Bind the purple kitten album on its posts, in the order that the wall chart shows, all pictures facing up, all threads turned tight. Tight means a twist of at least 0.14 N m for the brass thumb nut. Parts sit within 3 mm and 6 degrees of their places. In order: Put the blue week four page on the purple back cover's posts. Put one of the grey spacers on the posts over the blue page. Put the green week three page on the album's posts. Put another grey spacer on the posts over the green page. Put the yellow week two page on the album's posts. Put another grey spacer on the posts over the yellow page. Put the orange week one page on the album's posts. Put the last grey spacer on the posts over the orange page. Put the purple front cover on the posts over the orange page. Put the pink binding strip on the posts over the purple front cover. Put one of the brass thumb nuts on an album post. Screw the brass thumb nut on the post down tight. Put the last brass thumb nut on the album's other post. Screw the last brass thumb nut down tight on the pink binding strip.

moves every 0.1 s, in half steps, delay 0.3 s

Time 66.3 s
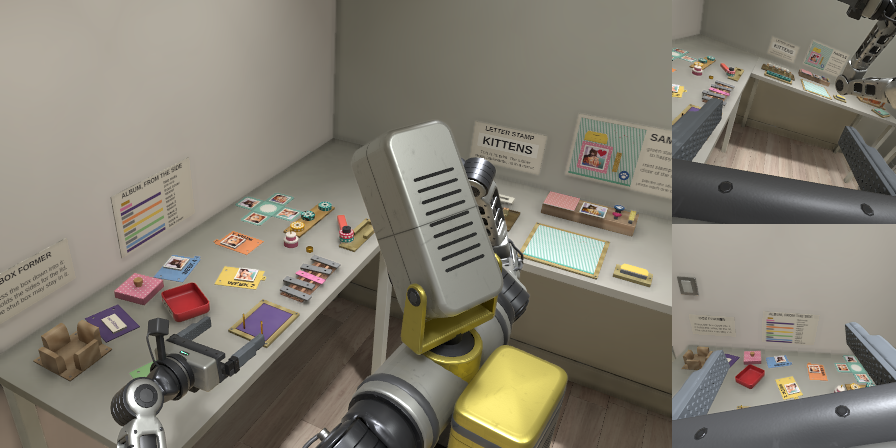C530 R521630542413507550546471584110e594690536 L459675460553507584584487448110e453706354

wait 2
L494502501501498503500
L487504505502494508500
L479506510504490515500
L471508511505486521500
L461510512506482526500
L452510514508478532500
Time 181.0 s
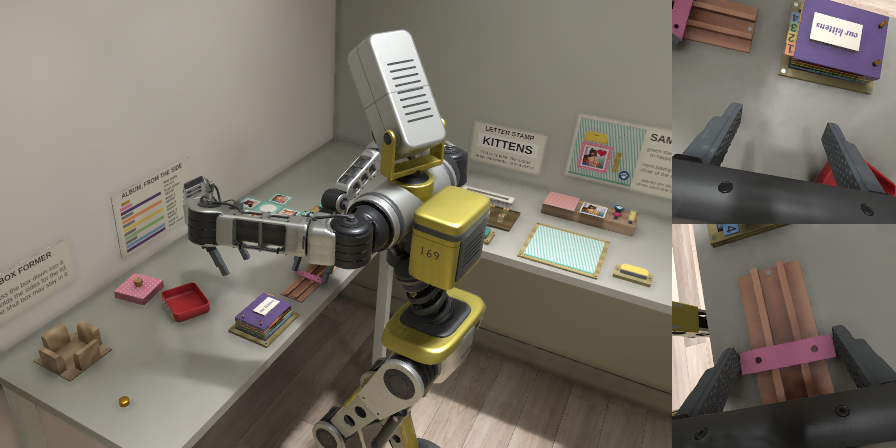C530 R487745600469582452415499553087e549671675 L441727584543587475449500414076e437664530

R465446438501498498500
R454472418
R449492408498498499500 L500500500
R447500404497498501500e408504436
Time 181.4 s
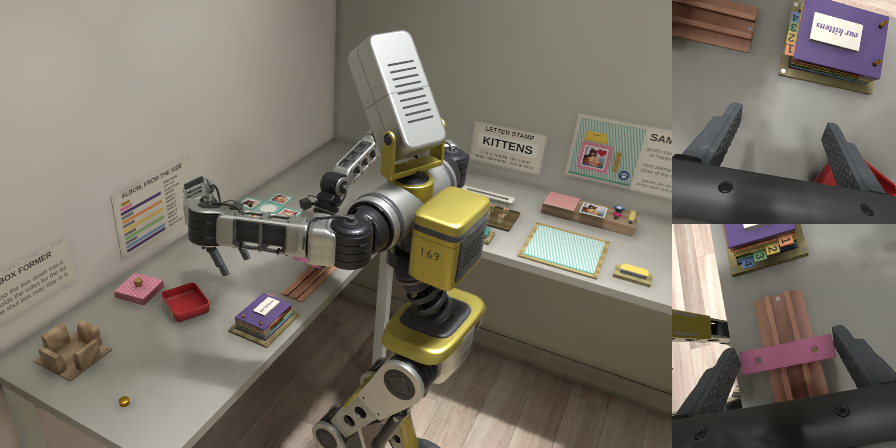C530 R485730596469582452415499553087e547663674 L441727584543587474449500414076e437664530

R446500405499498502500
R446500405
R446502405
R446516408
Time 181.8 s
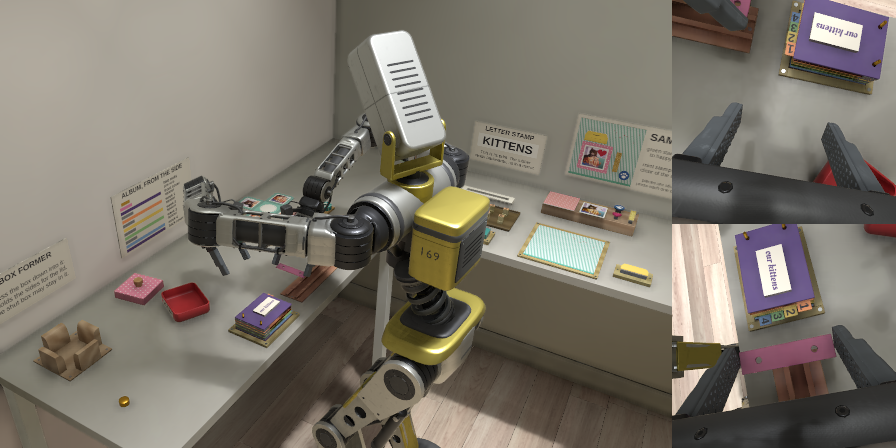C530 R474727577471582451414500552087e527662663 L441727584543587475449500414076e437664530

R452530417500498500500
R465530440
R479522467
R491510489
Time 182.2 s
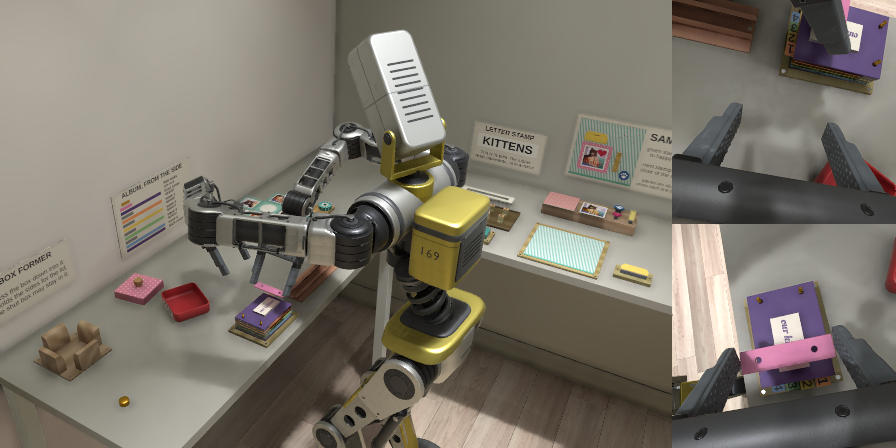C530 R462728556471582451414500551087e511665645 L441727584543587475449500414076e437664530

hold
R499502502
hold
hold
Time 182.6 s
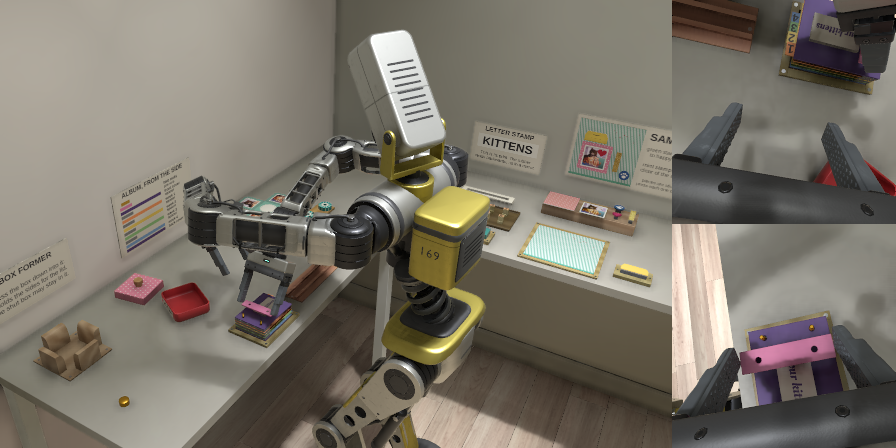C530 R457732547472582451414500550087e507669635 L441727584543587475449500414076e437664530

R494502494
R490504486
R485508480
R484510477499502502500
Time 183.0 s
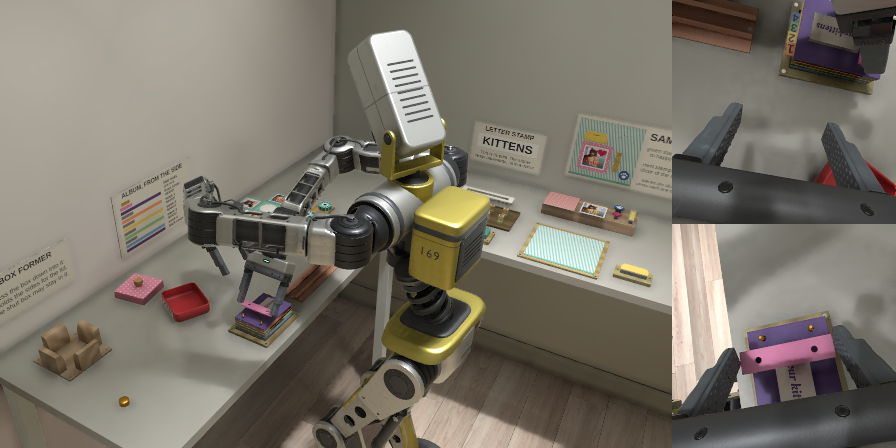C530 R457733547471582451414500550087e507670635 L441727584543587475449500414076e437664530

R488508485
R496506495
R500510500e499500497
R500514500e499500497
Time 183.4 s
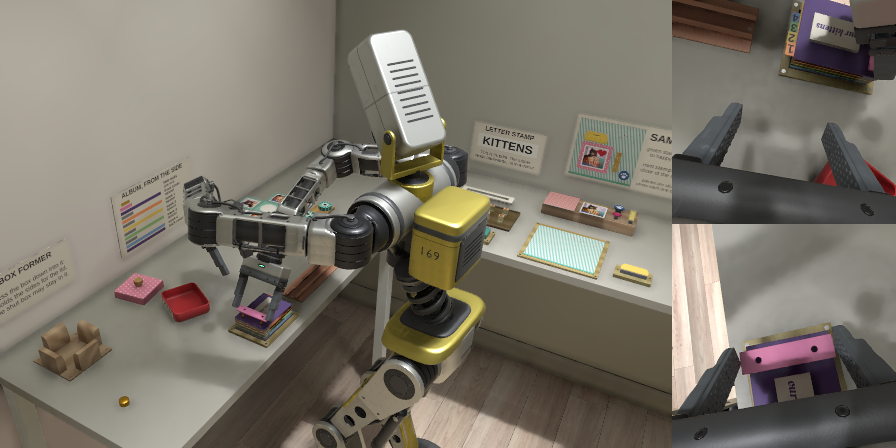C530 R454734543471582451414500551087e505671631 L441727584543587475449500414076e437664530

R500514500
R500512500
hold
R500502500
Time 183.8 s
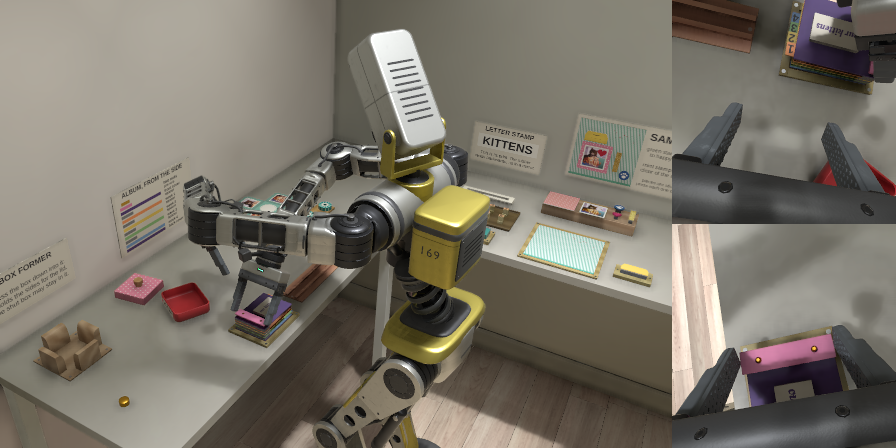C530 R453736543470582451414500551087e505672630 L441727584543587475449500414076e437663530

hold
hold
hold
R500500500500500500511
hold
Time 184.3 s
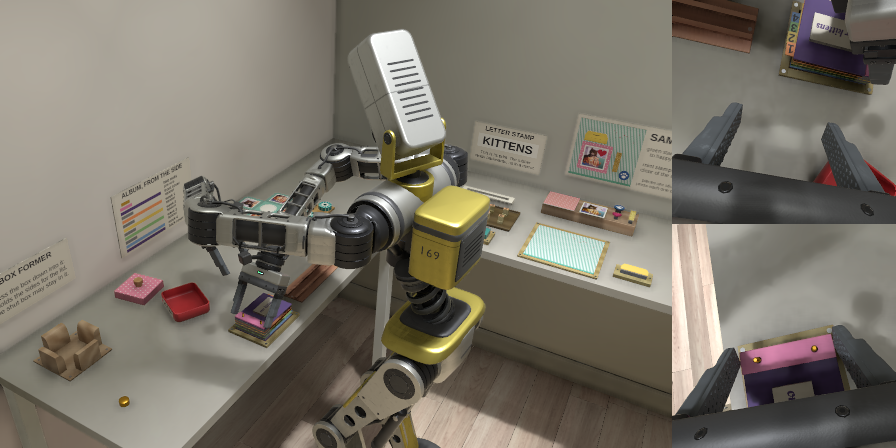C530 R453738543470582451414500551087e505673630 L441727584543587475449500414076e437663530

hold
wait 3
R500486500
R501468506
R507448522500502500500
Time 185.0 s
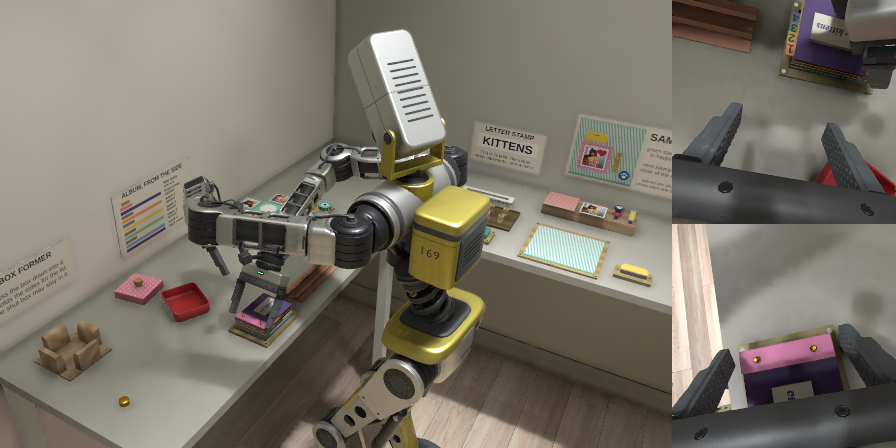C530 R453738543470582451414500551098e505673630 L441727584543587475449500414076e437663530

R515436539500504500500
R518448558500506500500
R518468573500506500500
R517478582501508498500
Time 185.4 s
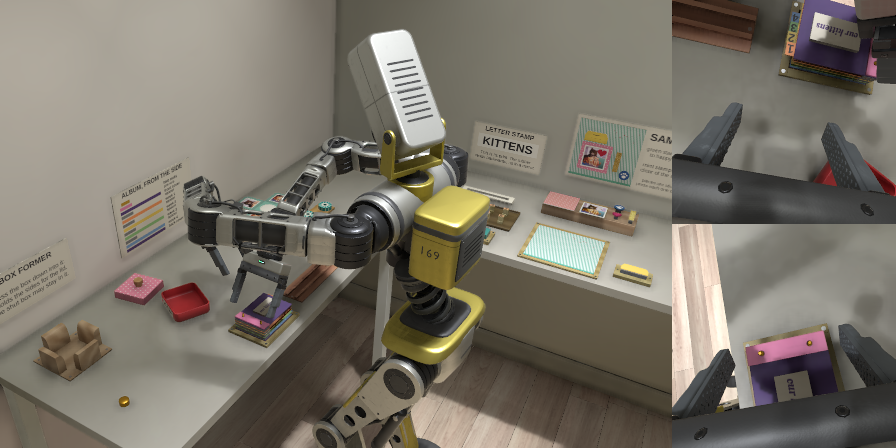C530 R455730546470582451415500552098e505669632 L441727584543587475449500414076e437663530

R513480584501508498500
R508480588500508500500
R504480590500508500500
R499480594500508500500e554486556
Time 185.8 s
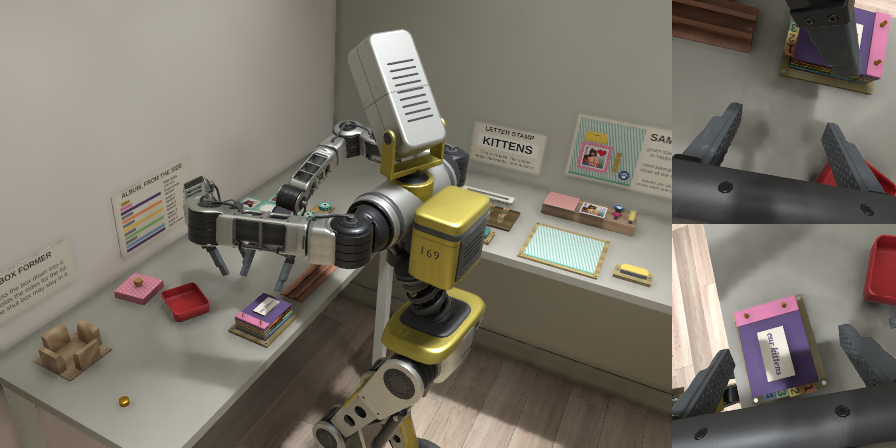C530 R459722562467582453418500557098e512662646 L441727584543587475449500414076e437663530

R495480596500508500500e552484548
R493480599501508498500e553492543
R489482601501508498500e554504541
R483480607500508500500e548502533
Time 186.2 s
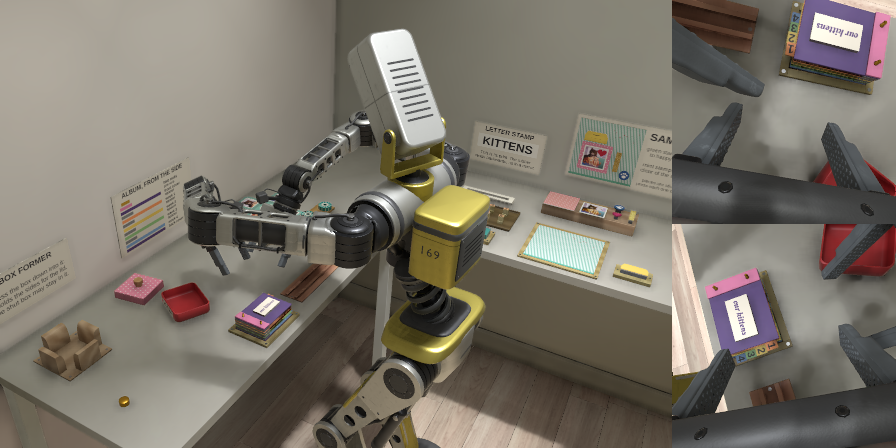C530 R459718582464582455421499562098e524660660 L441727584543587475449500414076e437663530

R480482607500508500500 L502500501500498500500
R476482607500508500500 L509502508501496503500
R473478607500506500500 L516498523503492507500
R470482608500506500500 L536502546505484511500e502490516
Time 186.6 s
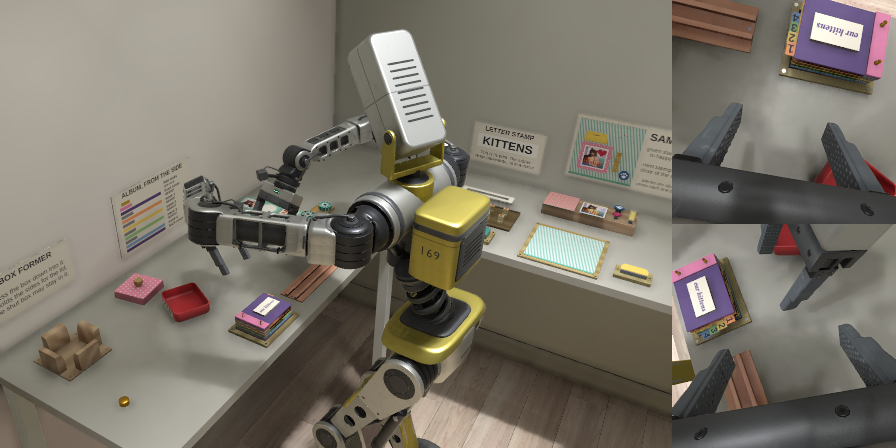C530 R457714605462582457425500566098e535659668 L441727584543587475449500414076e437663530

R467482606500508500500e505500503 L555504569507476514500e506486526
R466482607500508500500e494504498 L566504581509470518500
R464484606500508500500 L568504585508468520468
R461484604502506501500 L568502585507468522500
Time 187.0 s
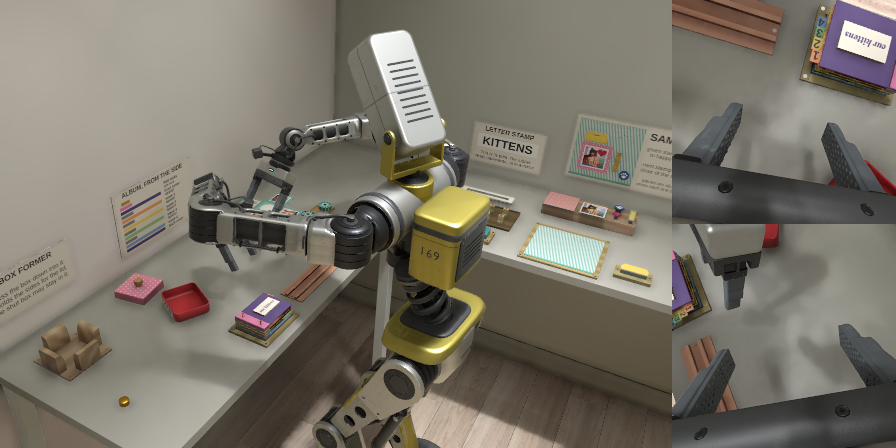C530 R450709629460582459429500570098e542660672 L447727591540590481457500410076e437663531

R463486598502506501500 L568502585504468522500
R471488572 L567502584504468522500
R481492545500504500500 L565502583503468521500
R491496520 L566502581503468521500e552480581
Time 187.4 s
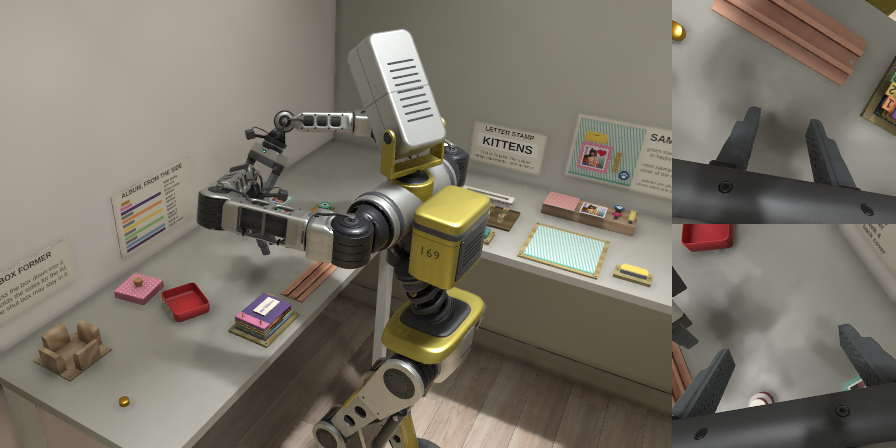C530 R443705652458582461432500574098e539661671 L462728609528596494480500402044e440660541

L566506581500470522500e565480585
R499500502 L562524576498470521500
L556540567499474519500
L537542545499482512500
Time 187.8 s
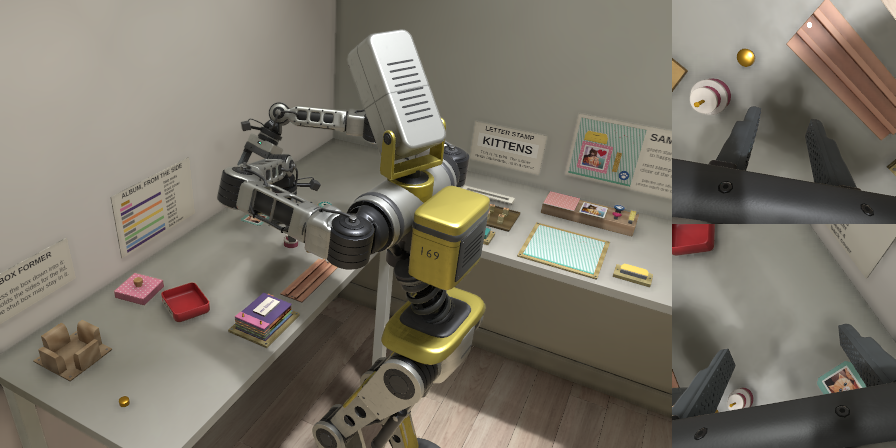C530 R439704660457582461434501575098e534662668 L476729627512599500503500400044e449657558

L519534522500490507500
L506520509
L502508501
hold
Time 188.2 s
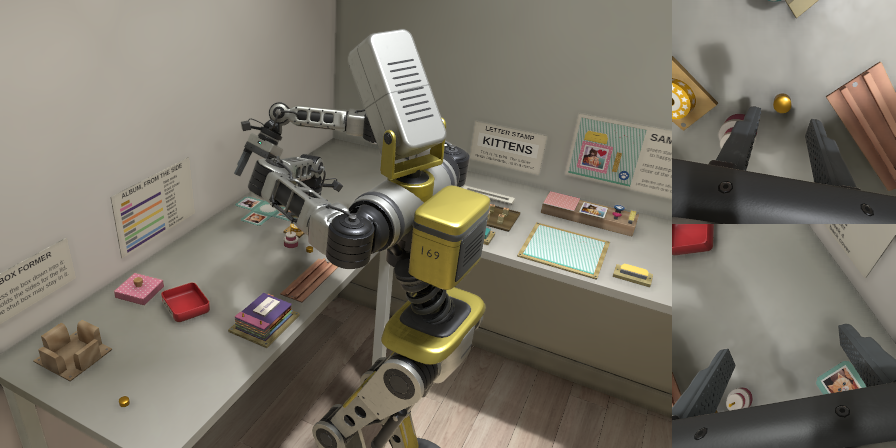C530 R439704661457582462434500575098e534662667 L487737640500600500521500402044e466660575

hold
hold
hold
L495508497
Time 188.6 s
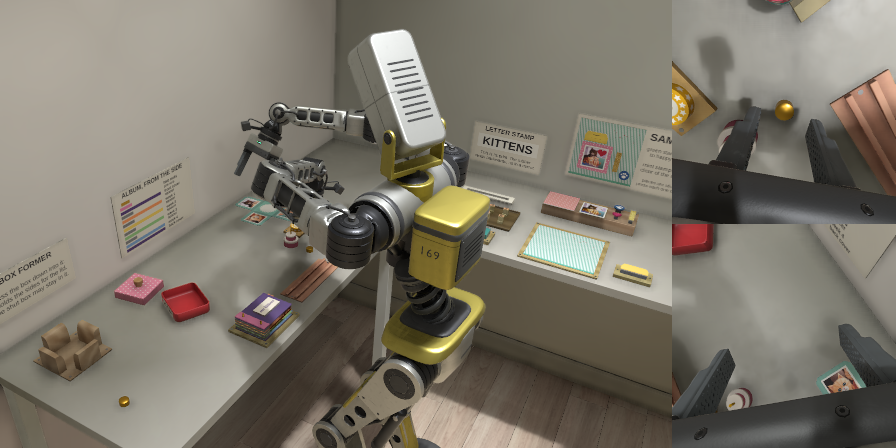C530 R439704661457582462434500575098e534662667 L487738640500600500521500402044e466661575

L489520495
L491538496
L497548498
L501542498
L500526500
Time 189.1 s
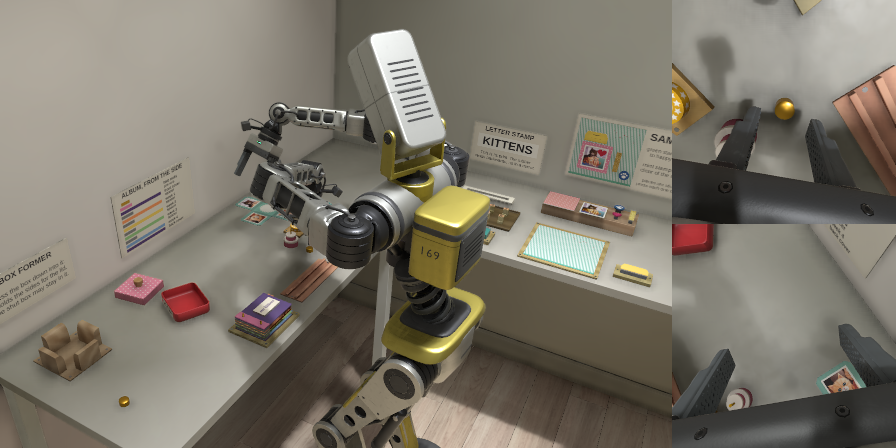C530 R439704661457582462434500575098e534662667 L486741640500600500521500402044e465662575

L500512500
hold
hold
hold
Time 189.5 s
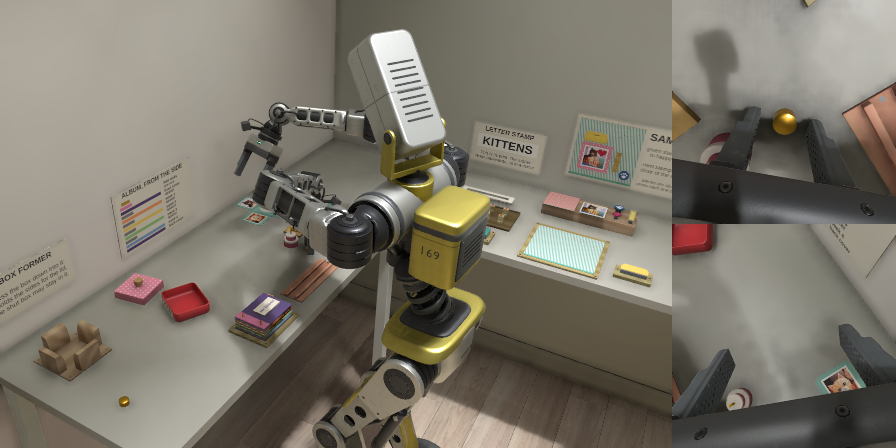C530 R439704661457582462434500575098e534662667 L485749639500600500521500402044e466667575

L500500500500500500475
hold
hold
hold
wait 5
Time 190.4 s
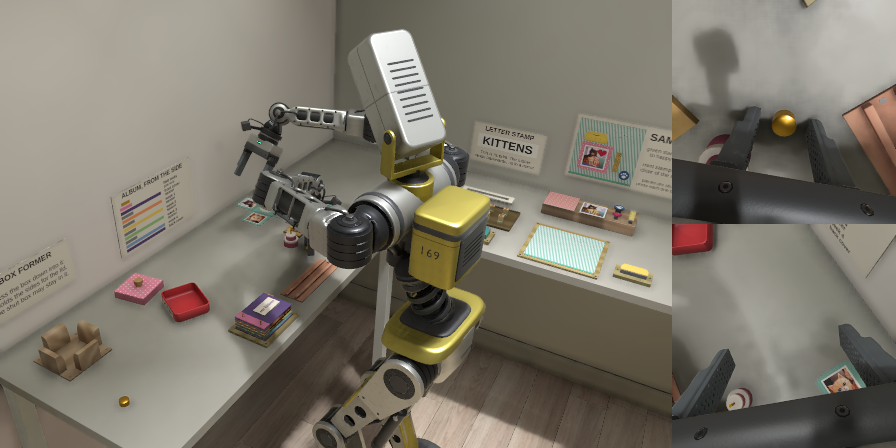C530 R439704661457582462434500575098e534662667 L486749639500600500521500402023e466667575

hold
L500488500
L500472500
L500444500
L498420496500498500500
L494418484500490500500
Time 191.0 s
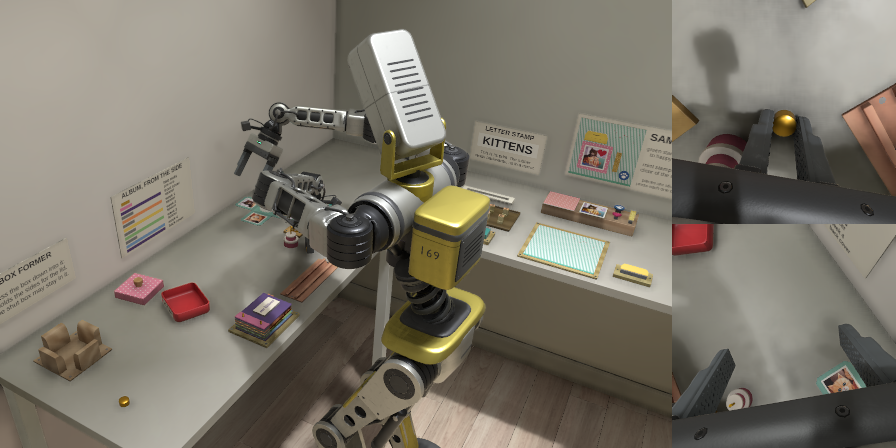C530 R439704661457582462434500575098e534662667 L486747639500600500520500402021e466665575

L490432469498480499500
L483460454498472499500
L480486443500466500500
L479498438500464500500
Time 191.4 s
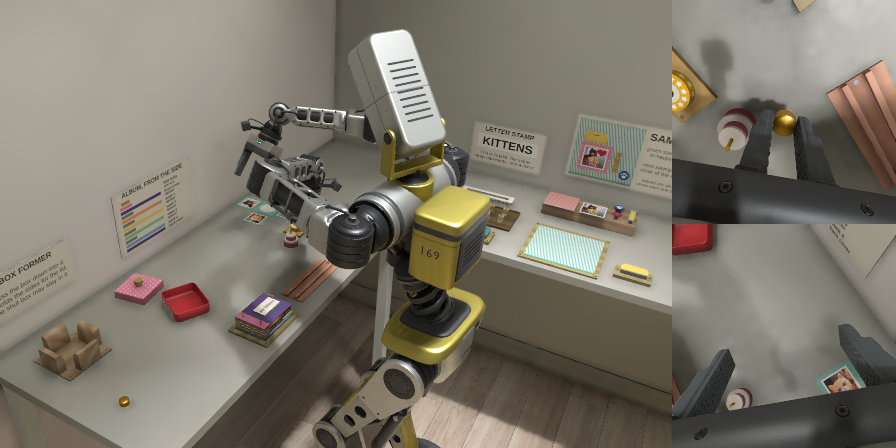C530 R439704661457582462434500575098e534662667 L485733638500600500524500403021e463657572

L479500438500464500500e466472453
L478500439500464500500
R501500498 L478500439498464499500
R502502489 L479500438498464499500
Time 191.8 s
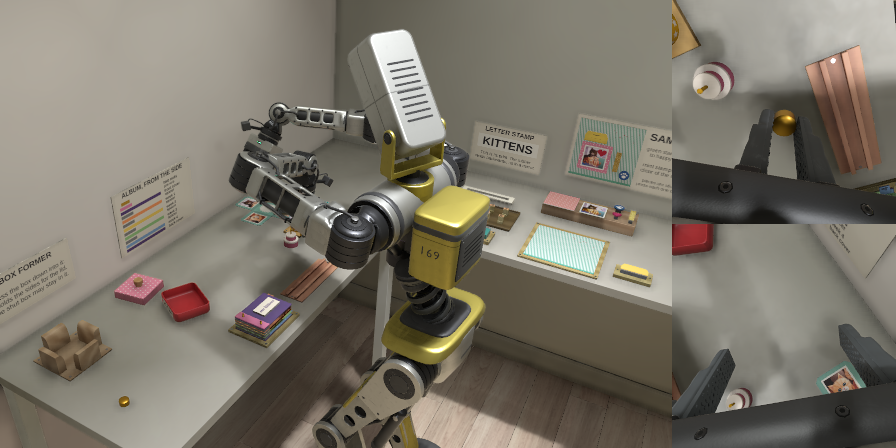C530 R439704661457582462434500575098e534662667 L481728626500600500546500411021e454650563

R506504477499498502500 L479500438500464500500
R512512450498494503500 L478500439500464500500
R518518423497492505500 L478500439498462499500
R521522408494492506500 L479500438498462499500
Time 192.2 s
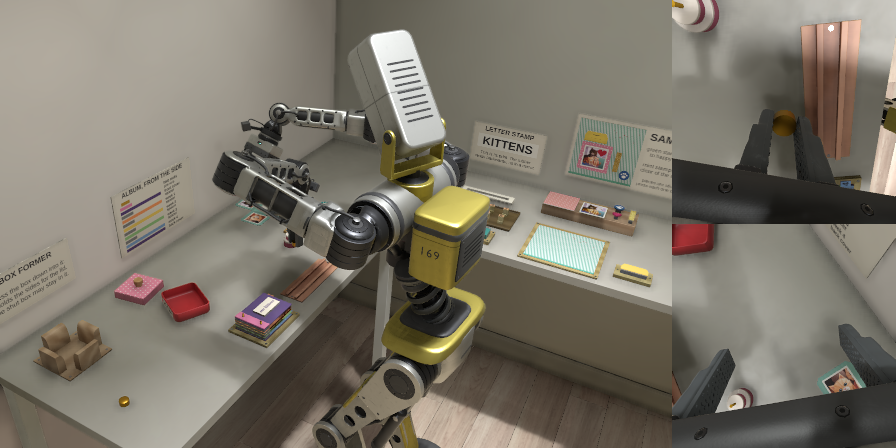C530 R439704660457582462434500575098e534662668 L476728613500600500569500427021e448645552

R525522403493492507460 L479500438500464500500
R526522401493492507460 L478500439500464500500e488482446
R526522401493490507460 L478500439499464502500
R525522403491490506490e506510502 L479500438499464502500
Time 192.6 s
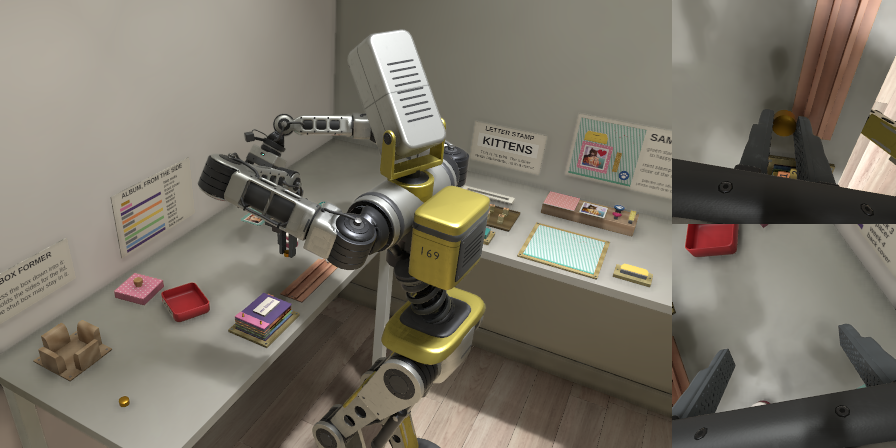C530 R443708645456579457430500572098e539664671 L472728599501600500586500450021e443642540

R526524401491490506500e497512498 L479500438498464499500
R524522400493490507500e495514497 L478500439500464500500
R524522400493492507500e486510493 L478500439500464500500
R526520401491492506500 L478498439500464500500e494518423
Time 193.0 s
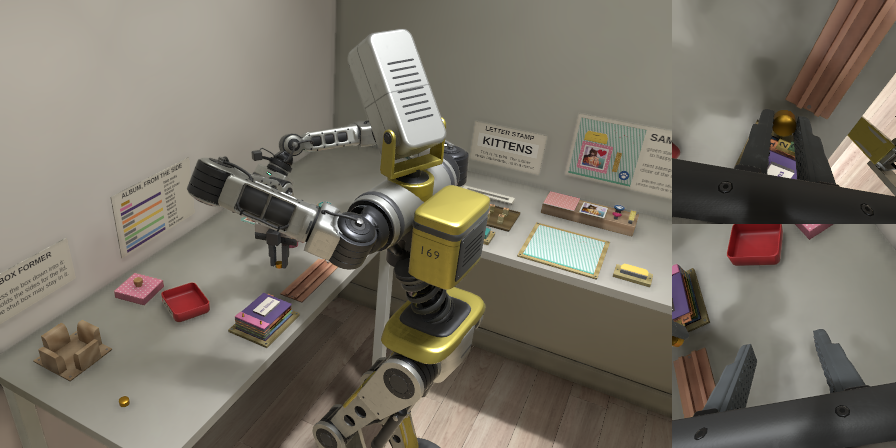C530 R448713623455574450426500567055e542667672 L467728585500600500597500475021e440639528

R526522401491490506500 L479500438498464499500e492534415
R525522403491490506500 L479500438498464499500e498538414
R526524401492490504500 L479502438499464502500e507530418
R526522401492492504500 L478500439499464502500e513532417
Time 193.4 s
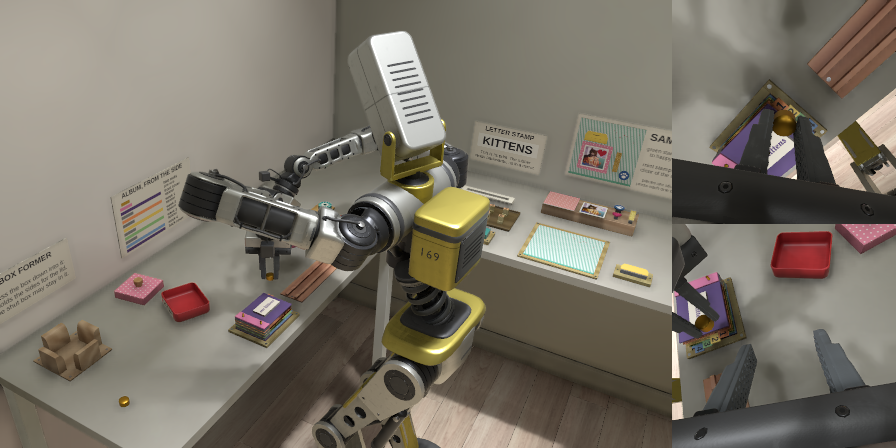C530 R454717601455569443422500562055e539669670 L462728572500600501600500503021e439640512

R525524403492492504500e464528471 L478502439500464500500e518538416
R524530408491492506500 L480516441500466500500e523544424
R523534416492492504500 L481530446498468499500e523542438
R515524442495494504500 L487526462498478499500
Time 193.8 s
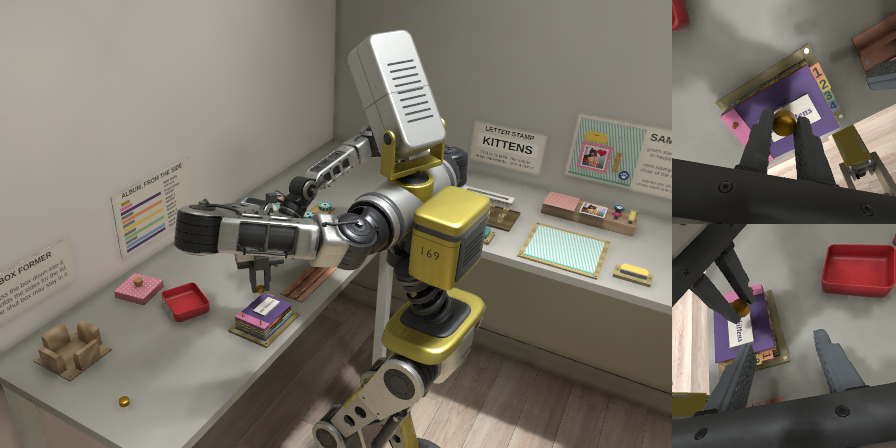C530 R459722579456563436417500556055e532671666 L458728558500600501595500530021e440648493

R507510468 L493514478500488500500
R503502488 L498504492
L499500497499498502500
hold
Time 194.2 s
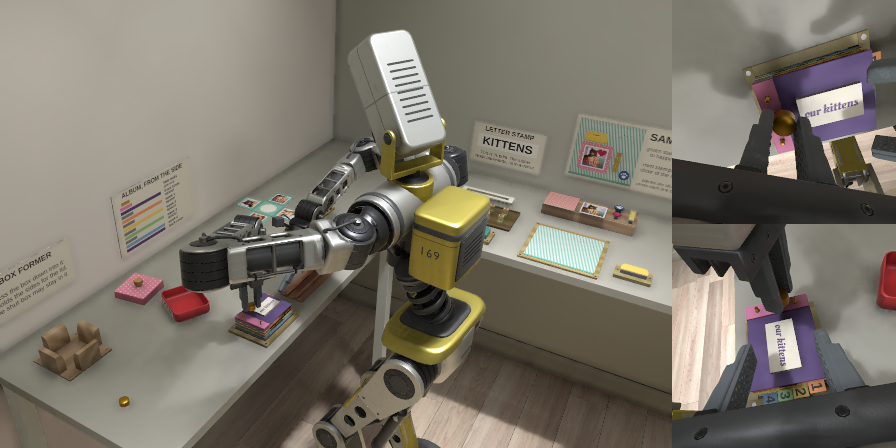C530 R463729562458558430414500552055e526681659 L454733547500600500586499551021e445656479

L499500502
hold
R501506503500498500500
R501516503
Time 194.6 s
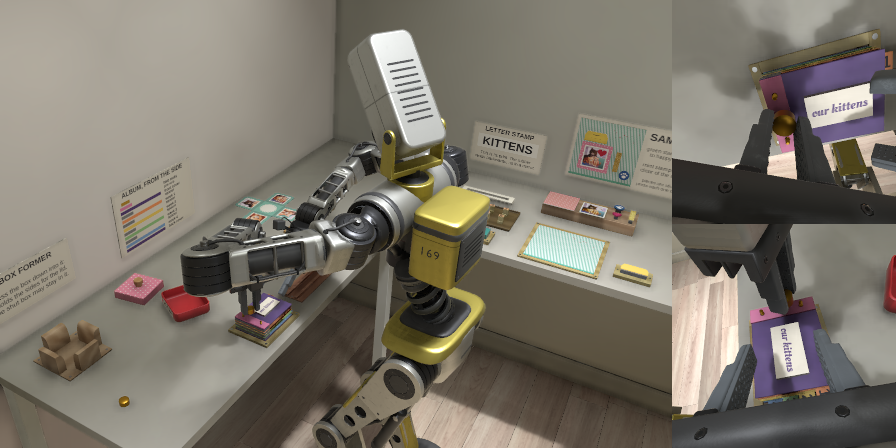C530 R464729560458558430414500551055e525682658 L453733546500600500585500553021e446656478

R502530501
R501538498
R500532500
R500520500
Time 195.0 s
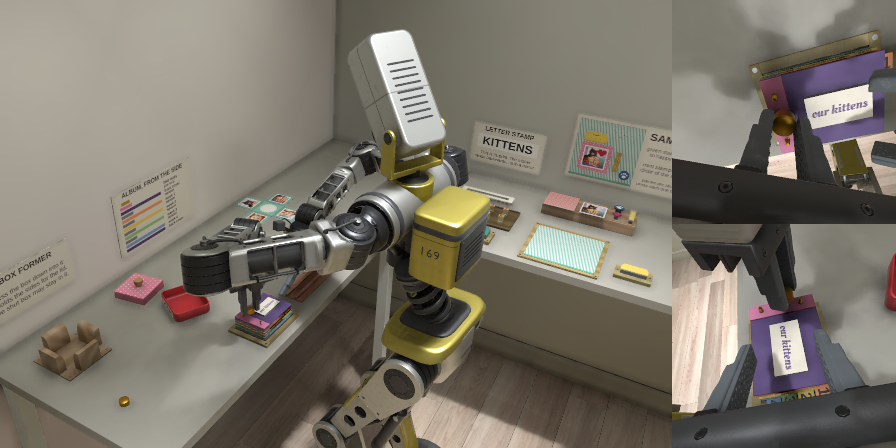C530 R464731561458558430414500551055e526684658 L453733546500600500585500553021e445656478

hold
R500502500
R500500500498500499475
hold
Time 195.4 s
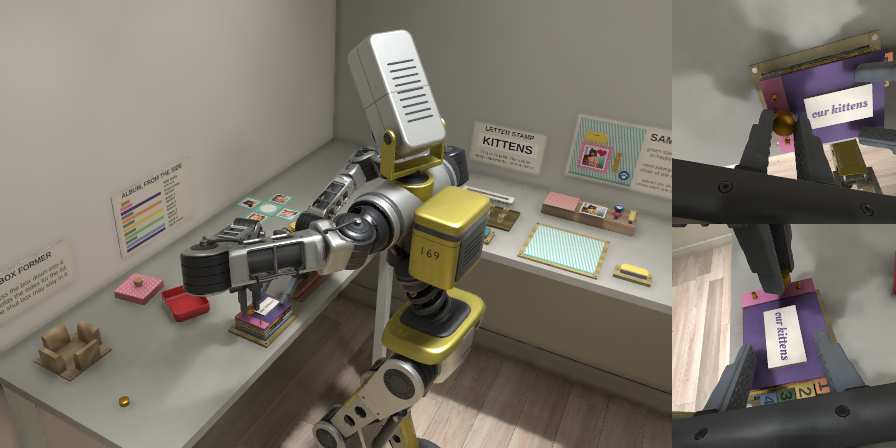C530 R464737561458558430414500551055e526686657 L453733546500600500585500553021e445656478

hold
hold
hold
hold
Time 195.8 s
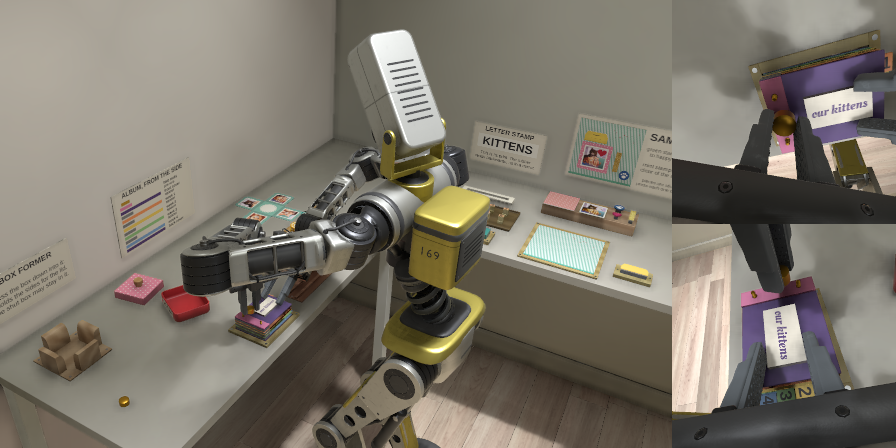C530 R464737561459557429414500551034e526686657 L453733546500600500585500553021e445656478

L492504502
L482506505
L478508507
L481508507
L489508502
L497510501
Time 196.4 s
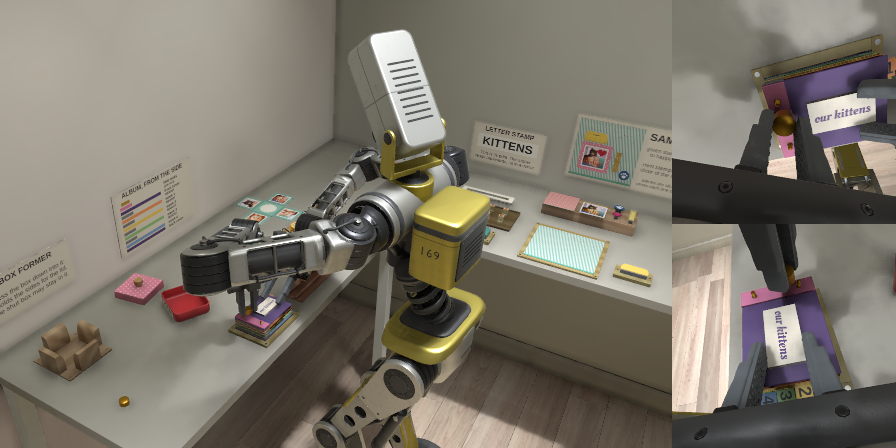C530 R464737561459557429414500551034e526686657 L451734547500600500585500553021e445656478

L500512500
L499510502
L500506500
hold
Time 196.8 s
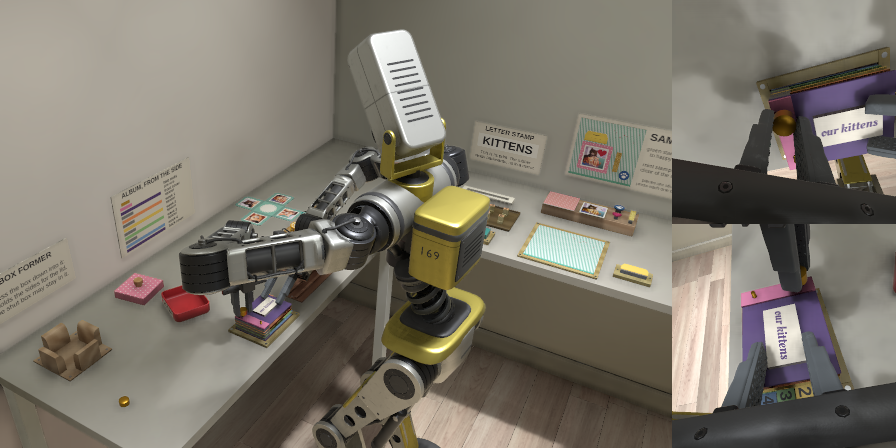C530 R464737561459557429414500551034e526686657 L449736547500600500585500553021e444657479

hold
L500502500501516498500
L500502500501538498500
L500502500500568500500
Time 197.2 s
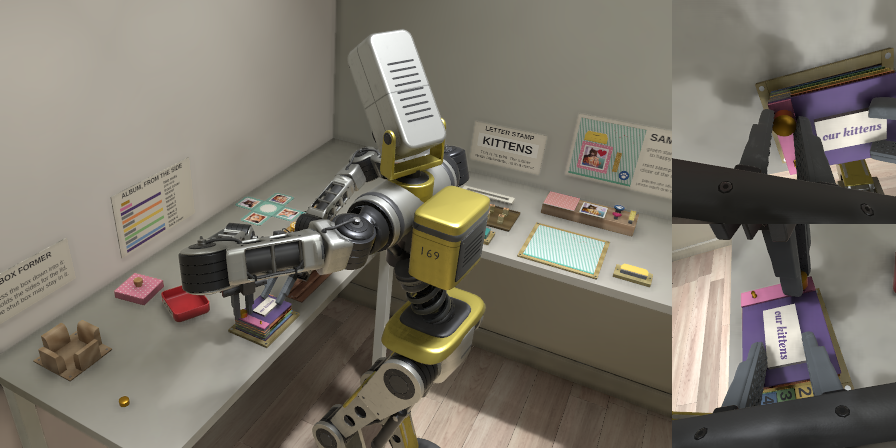C530 R464737561459557429414500551034e526686657 L449737547500600500585500553021e444657480

L500502500500594500500
L500502500500606500500
L500502500500608500500
L500502500500608500500
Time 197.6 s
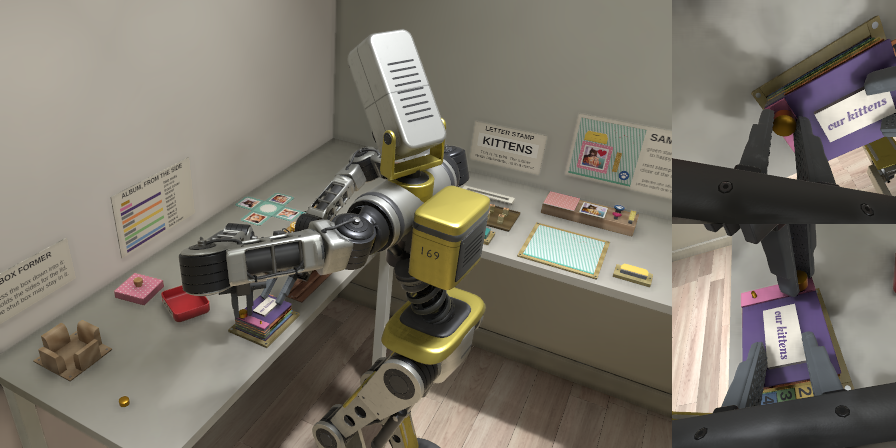C530 R464737561459557429414500551034e526686657 L449737547500600500598500518021e444657480

L500502500500608500500
L502502501500608500500
L502502501500610500500e498492503
L502502501500610500500
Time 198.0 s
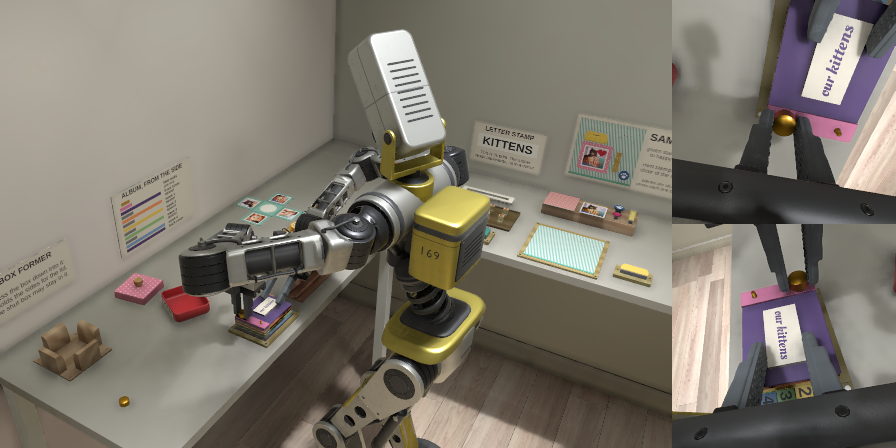C530 R464737561459557429414500551034e526686657 L449737547500600500581500441021e444658480

L501502498500608500500
L501502498500608500500
L501502498500608500500e501508498
L501502498498608499500
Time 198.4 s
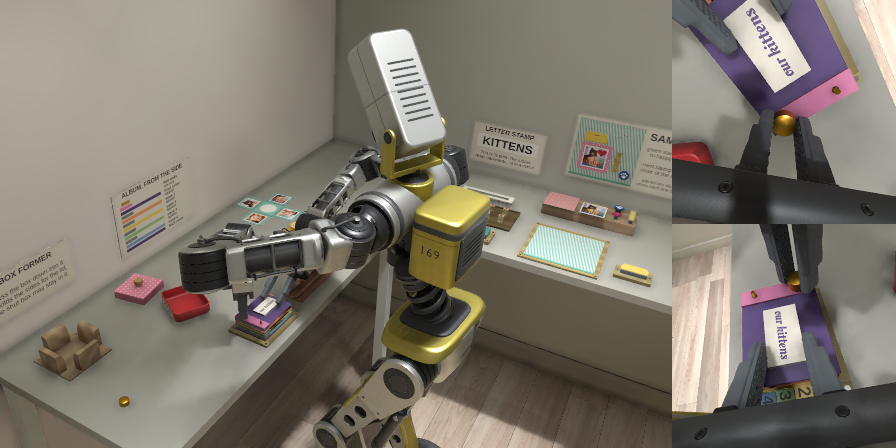C530 R464737561459557429414500551034e526686657 L449737548500600500512500401021e444657480

L501502498498608499500
L500502500500608500500
L500502500500604500500
L500502500500584500500
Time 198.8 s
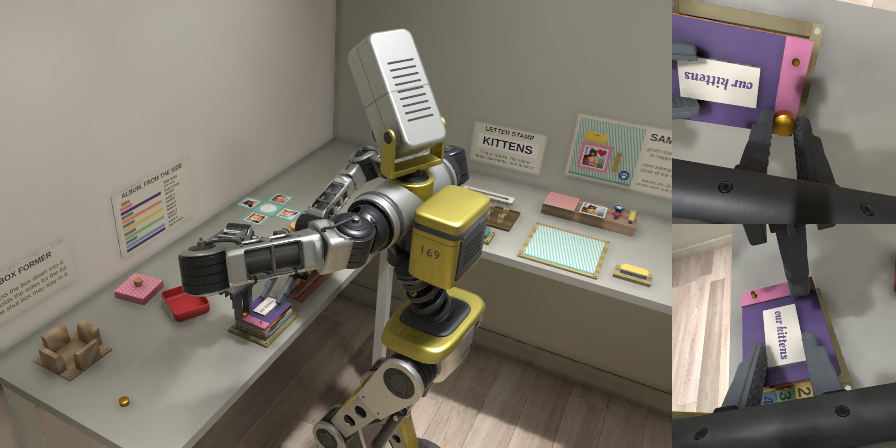C530 R464737561459557429414501551034e526686657 L449737548500600500436500423021e444658480

L500502500500560500500
L498502499500532500500
hold
hold
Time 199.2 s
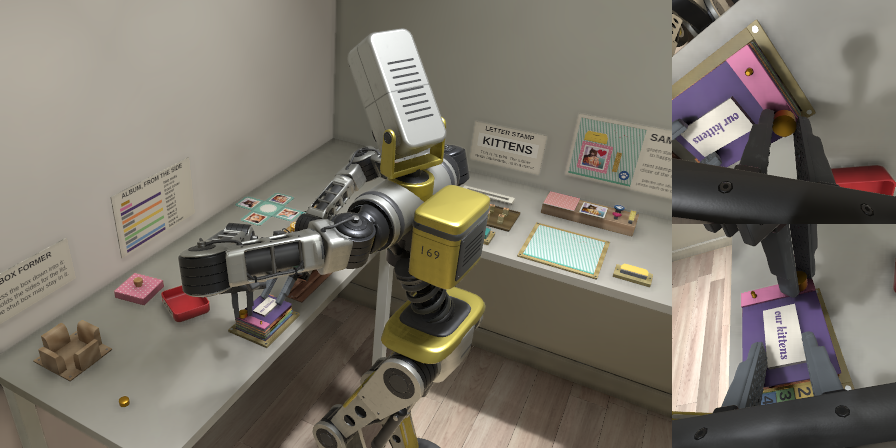C530 R464737561459557429414500551034e526686657 L449737548500600500402500481021e444658480

L498502499500484500509e500494500
L498502499500462500500
L500500500500430500500
L500498500500404500500
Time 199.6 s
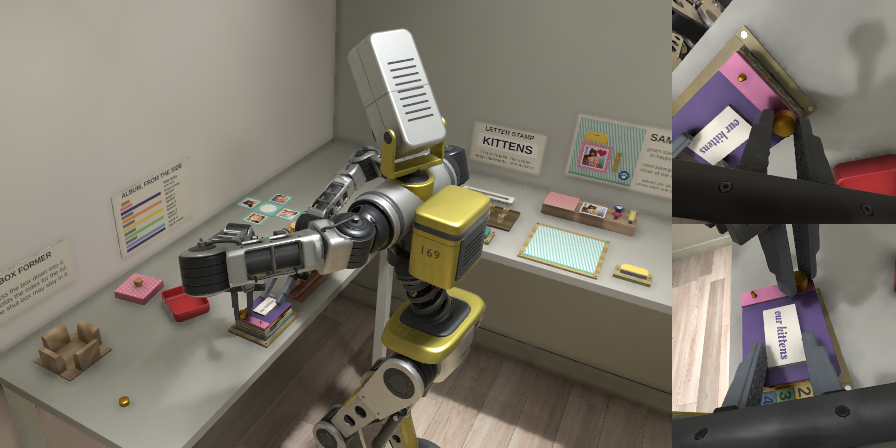C530 R464737561459557429414500551034e526686657 L449737547500600500401500489024e444658480

L500500500500392500500
L500500500500390500500e500498500
L500500500500388500500
L499500502500390500500
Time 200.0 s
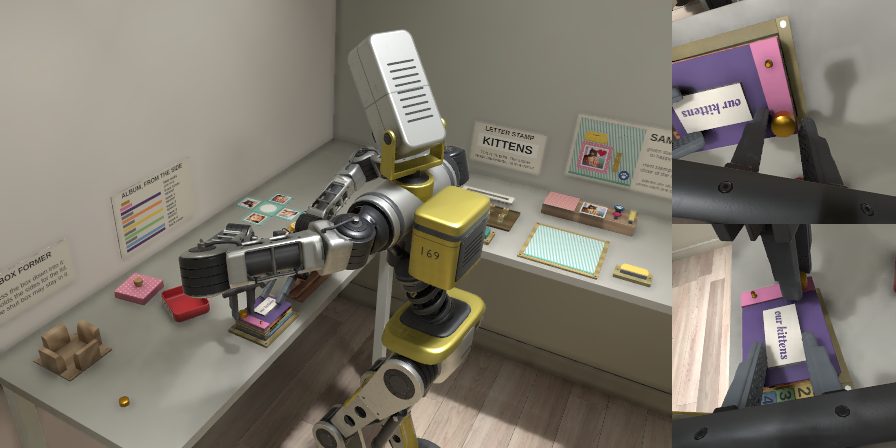C530 R464737561459557429414501551034e526686657 L449737547500600500430500429030e444659479

L500500500500390500500
L500500500500390500500e500498500
L500500500500390500500
L499500502500390500500
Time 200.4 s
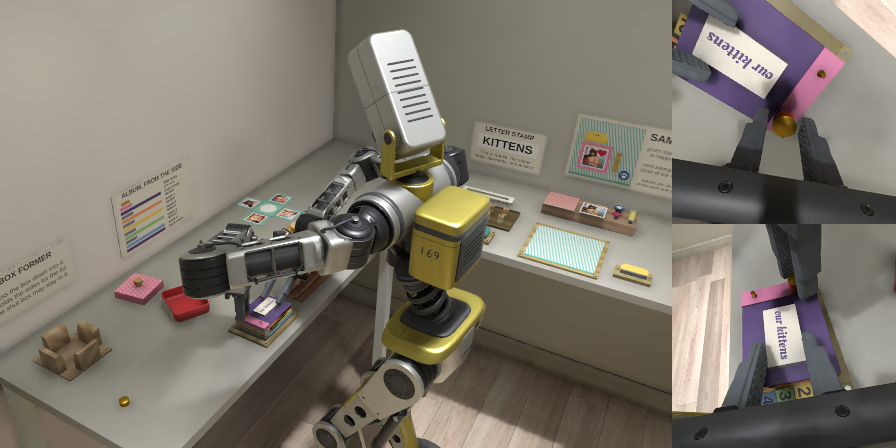C530 R464737561459557429414501551034e526686657 L449737548500600500495500400030e444659479

L500502500500388500500
L500500500500388500500
L500500500500390500500e501502498
L500500500500390500500
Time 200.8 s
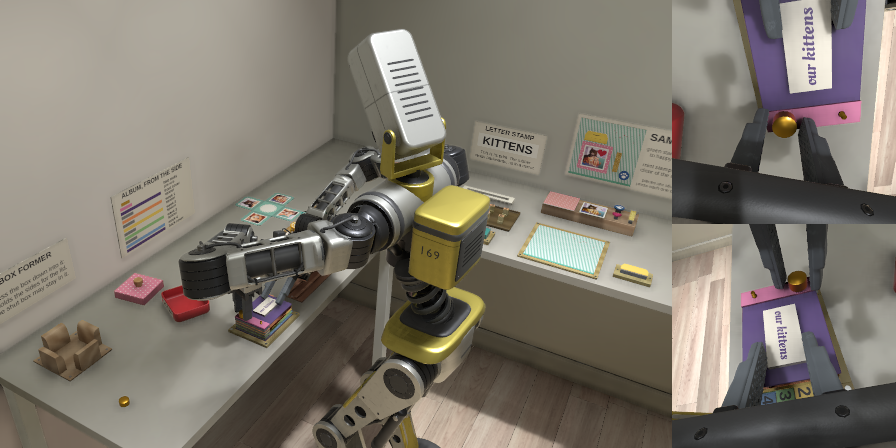C530 R464737561459557429414500551034e526686657 L449737548500600500570500429030e444660479

L500500500500390500500
L500500500500390500500e500500500
L500500500500390500500
L499500502500390500500
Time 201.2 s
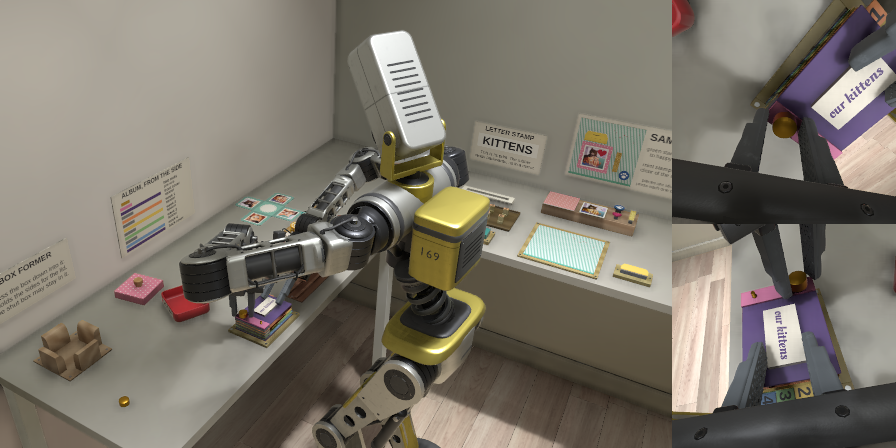C530 R464737561459557429414501551034e526687657 L449737548500600500600500505030e444661479

L500500500500390500500
L500500500500390500500e501500503
L500500500500390500500
L500500500500390500500
